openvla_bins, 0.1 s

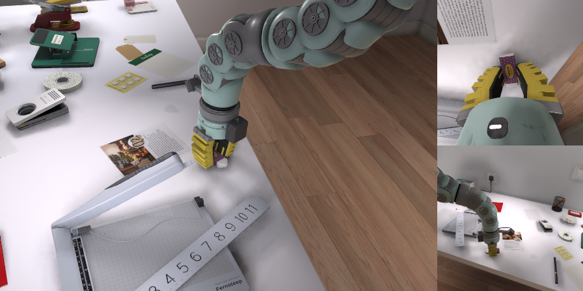R -8 15 816, -9 74 66, 73 -40 55, 21. Camera 1287, 3 -79 -61

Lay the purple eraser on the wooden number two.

127 121 123 128 128 128 45
